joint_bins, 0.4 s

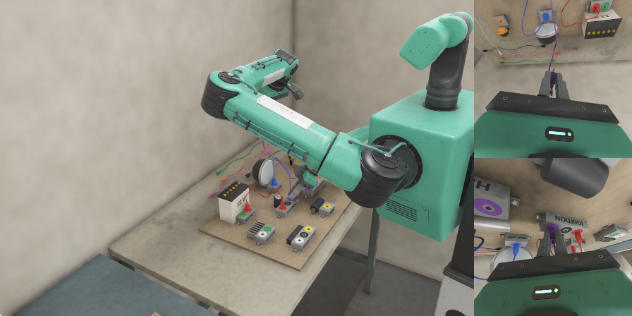R joints 59 34 -86 115 -140 59 -141, 531 -4 906, 39 44 -81, -74 67 0, 11. L joints 113 21 -99 97 87 -79 74, 635 17 1219, 43 -2 -90, 6 100 0, 11. Torso joints 711. Base. Camera -321 982 1740, 68 -58 -46, -67 -74 -6

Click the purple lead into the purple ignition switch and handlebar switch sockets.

128 128 128 129 126 128 129 60 128 128 128 128 128 128 128 0 128 128 128 128
